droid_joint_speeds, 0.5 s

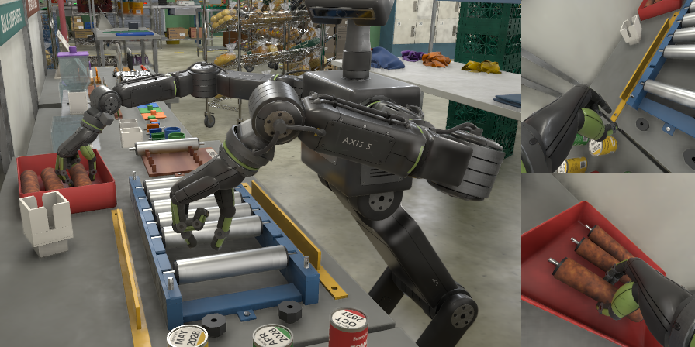R joints 95 41 -102 62 89 -53 16, 660 -309 973, -8 -1 -100, 99 12 -8, 38, tips 15 17 124, 24 69 125, 6 69 125, -10 42 56, -22 42 51. L joints 118 78 -100 86 108 -73 -21, 482 442 1114, 0 0 -100, -87 49 -1, 10, tips 15 -29 124, 15 -64 125, 6 -44 74, -10 -41 66, -22 -39 60. Torso joints 425. Base. Camera 623 1147 1457, -29 -90 -32, -95 31 0

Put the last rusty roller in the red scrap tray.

[-0.01, 0.00, 0.00, 0.01, -0.01, 0.01, 0.01, 0.76, 0.000, 0.000, 0.000, 0.000, 0.000, 0.000, 0.000, 0.000, 0.000, 0.000, 0.000, 0.000, 0.000, 0.000, 0.000, 0.00, 0.00, 0.00, 0.00, 0.00, 0.00, 0.00, 0.90, 0.000, 0.000, 0.000, 0.000, 0.000, 0.000, 0.000, 0.000, 0.000, 0.000, 0.000, 0.000, 0.000, 0.000, 0.000, 0.000, 0.000, 0.000, 0.000]
